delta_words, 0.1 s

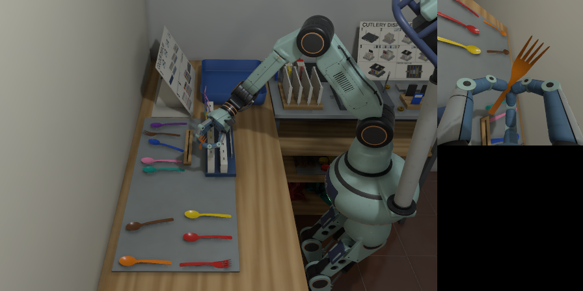R -51 923 1093, -63 44 -64, -77 -40 49, 6, tips 0 -14 132, 7 6 130, -8 7 131. Base. Camera 1973, 1 65 76, 100 -2 0

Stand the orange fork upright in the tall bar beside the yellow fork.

R right 13 up 12 away 28 tipnear 12 cw 14 tipright 1 close 6t500505497i498497497m503497497 B500500500
